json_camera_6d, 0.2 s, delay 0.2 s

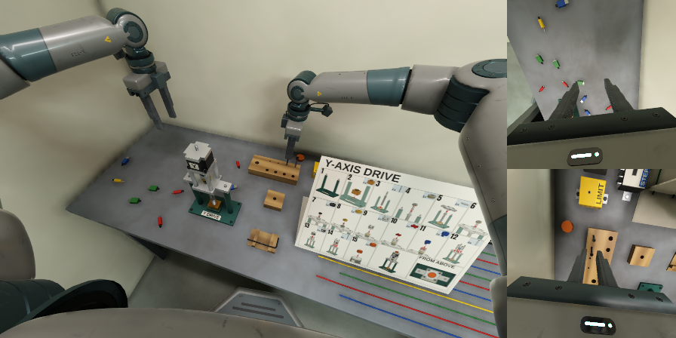R 138 -61 721, 0 64 77, -30 73 -61, 22. L -300 -168 647, 0 64 76, 31 -73 61, 60. Base. Head 9 50. Camera 1397, 0 -64 -77
{"right": {"position": [0.138, -0.061, 0.721], "rotation": [0.953, 0.233, -0.195, -0.304, 0.733, -0.608], "gripper": 0.022}, "left": {"position": [-0.300, -0.168, 0.647], "rotation": [-0.951, -0.236, 0.200, 0.309, -0.728, 0.612], "gripper": 0.060}, "base": [0.000, 0.000, 0.000], "head": [0.151, 0.872]}

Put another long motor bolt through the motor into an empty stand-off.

{"right": {"position": [0.137, -0.056, 0.726], "rotation": [0.952, 0.234, -0.195, -0.305, 0.735, -0.606], "gripper": 0.022}, "left": {"position": [-0.300, -0.168, 0.647], "rotation": [-0.951, -0.236, 0.200, 0.309, -0.728, 0.612], "gripper": 0.060}, "base": [0.000, 0.000, 0.000], "head": [0.151, 0.870]}
